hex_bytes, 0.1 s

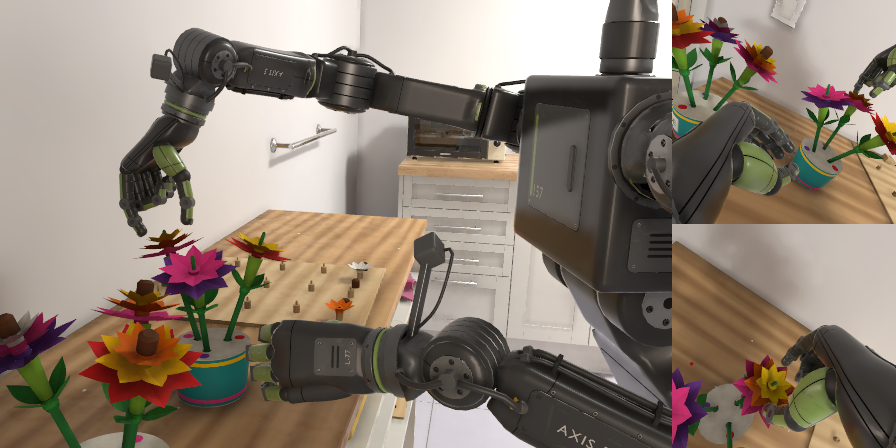R -227 194 817, 24 95 -22, -95 28 15, 33, tips 15 14 125, 15 80 126, 6 43 74, -10 41 66, -21 39 60. L -52 289 642, -36 40 84, 93 16 32, 11, tips 15 -34 124, 21 -60 125, 4 -60 125, -12 -60 122, -28 -62 109. Base. Camera 419, 0 23 97, 100 -1 0

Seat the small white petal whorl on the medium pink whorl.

7137B57DB7D67F288FAA3800800800800800800800800800800800800800800800800800800800800800E2C800800800800800800800800800800800800800800800800800800
